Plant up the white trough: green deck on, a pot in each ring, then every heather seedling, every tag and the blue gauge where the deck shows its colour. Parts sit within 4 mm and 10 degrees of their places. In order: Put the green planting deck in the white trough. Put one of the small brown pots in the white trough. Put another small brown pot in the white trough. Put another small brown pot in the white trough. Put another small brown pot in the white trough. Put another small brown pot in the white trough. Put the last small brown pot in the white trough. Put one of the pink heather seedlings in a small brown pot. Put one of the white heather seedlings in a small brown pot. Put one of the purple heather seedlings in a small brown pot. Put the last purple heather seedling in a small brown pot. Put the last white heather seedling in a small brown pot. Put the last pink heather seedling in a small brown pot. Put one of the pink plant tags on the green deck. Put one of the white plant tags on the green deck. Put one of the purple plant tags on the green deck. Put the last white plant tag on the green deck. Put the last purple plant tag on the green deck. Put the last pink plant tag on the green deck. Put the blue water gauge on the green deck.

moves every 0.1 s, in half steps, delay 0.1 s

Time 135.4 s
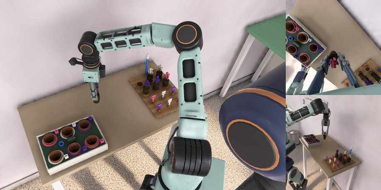C550 R458714422500600500499500600033e539620408

R424500426500496500500
R426502427500494500500
R424504426499494501500
R424506426499496501500
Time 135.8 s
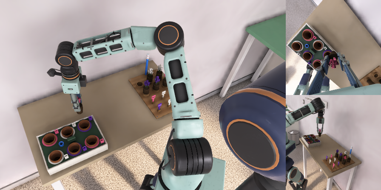C550 R444714408501600500496500600033e527620407

R426508427499496501500
R429510430500496500500
R437514438500496500500
R446516446499496501500
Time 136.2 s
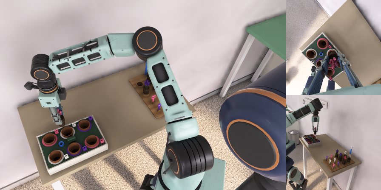C550 R427716392501600500493500600033e510623402

R458520457
R468520470500498503500
R481518482
R493516493
